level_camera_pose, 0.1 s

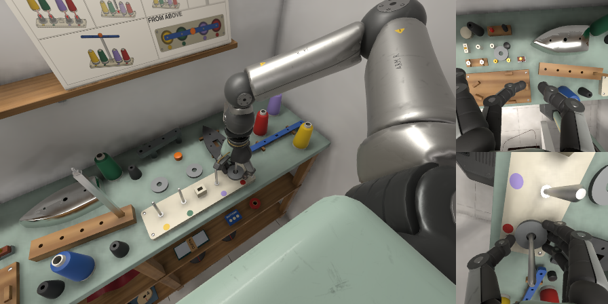R 27 575 384, -1 100 2, -81 -2 58, 54, tips 0 -38 145, 23 25 147, 0 34 147, -23 24 147. L -537 396 98, -13 95 27, 91 0 42, 20, tips 0 19 145, 23 -102 129, 0 -18 147, -23 -102 129. Base. Camera 610, 0 78 63, 100 0 0
R507644346499600502419498558054t500500500i500500500m500500500r500500500 L366599274487595527591500542020t500500500i500500500m500500500r500500500 B500500500

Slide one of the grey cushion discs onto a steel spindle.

R507643346499600502419498558059t500499500i500504500m500502500r500506500 Lr500500501
